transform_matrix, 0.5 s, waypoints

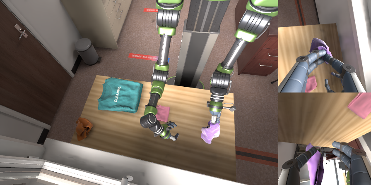R 627 -85 972, -33 58 -74, -87 -50 0, 40, tips 0 -29 146, 12 28 147, -12 28 147. L 575 107 1142, 35 24 -91, 92 -29 27, 0, tips 0 5 145, 12 -6 147, -12 -7 147. Base. Camera 881 -146 2022, -41 -20 -89, -21 97 -11
right matrix: 0.374 -0.865 -0.334 0.627 -0.644 -0.501 0.578 -0.085 -0.667 -0.001 -0.745 0.972; gripper: 0.040; thumb: 0.000 -0.029 0.146; index: 0.012 0.028 0.147; middle: -0.012 0.028 0.147
left matrix: 0.201 0.916 0.348 0.575 0.925 -0.294 0.239 0.107 0.322 0.274 -0.906 1.142; gripper: 0.000; thumb: 0.000 0.005 0.145; index: 0.012 -0.006 0.147; middle: -0.012 -0.007 0.147
base: 0.000 0.000 0.000

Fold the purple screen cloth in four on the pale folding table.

right matrix: 0.465 -0.835 -0.296 0.619 -0.644 -0.548 0.534 -0.083 -0.608 -0.058 -0.792 0.975; gripper: 0.034; thumb: 0.000 -0.027 0.145; index: 0.012 0.026 0.147; middle: -0.012 0.026 0.147
left matrix: 0.201 0.916 0.348 0.579 0.925 -0.294 0.239 0.107 0.322 0.274 -0.906 1.142; thumb: 0.000 -0.011 0.136; index: 0.012 0.010 0.140; middle: -0.012 0.007 0.141
